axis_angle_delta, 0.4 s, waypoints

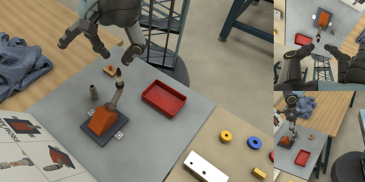R 685 49 239, -1 -1 -100, -7 -100 1, 31, tips 0 -28 176, 30 124 157, 0 26 178, -30 124 157. Camera 1002 202 564, -57 -18 -80, -31 95 1

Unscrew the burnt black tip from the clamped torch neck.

position: 0.2 0.2 -1.4; rotation: 0.01 -0.02 -1.00 26.5; gripper: 0.1; thumb: 0.0 0.9 -0.3; index: 0.0 -0.2 0.2; middle: 0.0 -1.4 -0.5; ring: 0.0 -0.2 0.2
